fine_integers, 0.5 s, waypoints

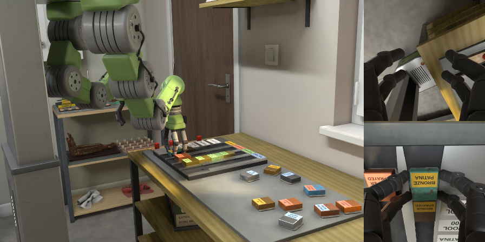R 439 197 47, 0 0 -100, 7 100 0, 39, tips 19 -27 146, 18 28 147, -18 27 147, -18 -27 147. L 358 445 132, 0 0 -100, 84 -54 0, 58, tips 18 38 147, 18 -37 147, -18 -37 147, -18 36 147. Base. Camera -228 -1062 498, 47 85 -23, 87 -49 -4
43853,19658,4739,1054,31388,11,3894,1863,-2727,14647,1842,2767,14662,-1842,2736,14667,-1842,-2723,14659,35809,44454,13214,-27559,-15074,2,5838,1842,3763,14698,1842,-3675,14655,-1842,-3675,14655,-1842,3637,14671,0,0,0

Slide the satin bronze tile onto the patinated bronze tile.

43970,18298,7080,1187,31382,-5,5703,1863,-3612,14647,1842,3619,14663,-1842,3693,14669,-1842,-3834,14662,35846,44444,13205,-27547,-15067,4,5849,1842,3746,14698,1842,-3651,14690,-1842,-3651,14690,-1842,3656,14689,-2,-1,-2
